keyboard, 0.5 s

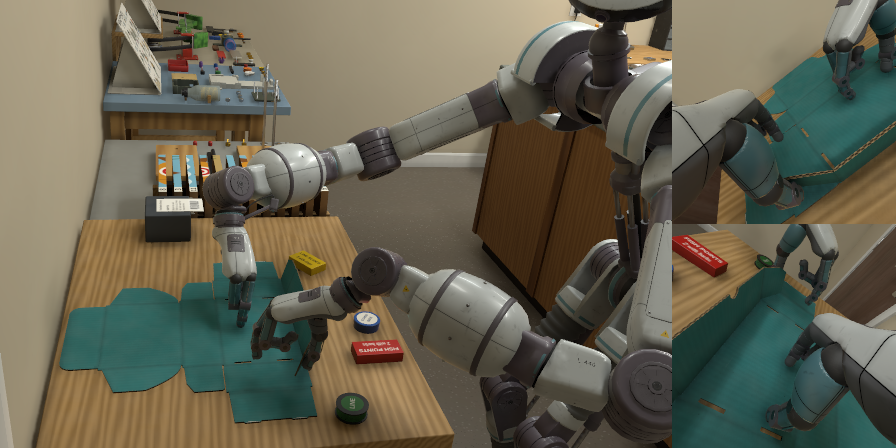R -128 788 1217, -1 100 0, 21 0 -98, 44, tips 21 13 153, 21 101 154, 8 54 92. L -27 758 1024, -18 98 0, 98 18 5, 49, tips 22 -9 153, 21 -103 155, 8 -54 93. Base. Camera 1610, 4 43 90, 100 -9 0

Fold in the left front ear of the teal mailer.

R> x3 L> a36 r5 w42 i1 q5 l10 x6 thumb 0 -2 0 middle 0 0 1
